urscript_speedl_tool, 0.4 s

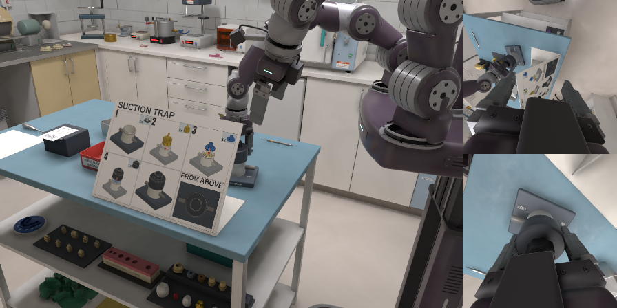R 26 521 1088, 0 100 0, -93 0 -37, 82. L 82 244 747, -11 93 35, -48 26 -84, 94. Base. Camera 613, 1 43 90, 100 -3 0

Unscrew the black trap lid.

speedl(in_tool([0.000, 0.001, -0.001, -0.01, 0.01, -1.93]), a=5) # right
rq_move(60) # right
speedl(in_tool([0.000, 0.000, 0.000, 0.00, 0.00, 0.00]), a=5) # left
rq_move(0) # left
set_base([0.000, 0.000, 0.000])
